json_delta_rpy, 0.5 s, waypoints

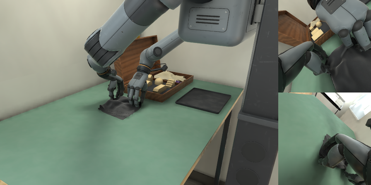R 389 -123 808, -1 0 -100, 3 100 0, 35, tips 17 21 124, 26 73 125, 6 72 124, -13 40 66. L 515 -119 808, 0 0 -100, 3 100 0, 31, tips 17 -23 124, 26 -70 125, 6 -70 125, -13 -40 66. Base. Camera -128 745 1224, 48 -81 -34, -85 -52 4

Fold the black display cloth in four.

{"right": {"position": {"x": 0.0, "y": 0.0, "z": 6.0}, "rotation": {"roll": -0.1, "pitch": -0.9, "yaw": 0.4}, "thumb": {"thumb_x": 0.0, "thumb_y": -0.5, "thumb_z": 0.3}, "index": {"index_x": -0.3, "index_y": -0.5, "index_z": 0.0}, "middle": {"middle_x": 0.0, "middle_y": 0.8, "middle_z": 0.0}, "ring": {"ring_x": -0.2, "ring_y": 0.0, "ring_z": 0.3}}, "left": {"position": {"x": -1.3, "y": -5.5, "z": 6.0}, "rotation": {"roll": -0.2, "pitch": 0.4, "yaw": 0.0}, "thumb": {"thumb_x": 0.1, "thumb_y": -0.3, "thumb_z": 0.0}, "index": {"index_x": -0.2, "index_y": 0.3, "index_z": 0.1}, "middle": {"middle_x": 0.0, "middle_y": -0.4, "middle_z": -0.1}, "ring": {"ring_x": -0.2, "ring_y": -0.2, "ring_z": -0.5}}, "base": {"forward": 0.1, "left": 0.0, "turn_left": 0.0}}
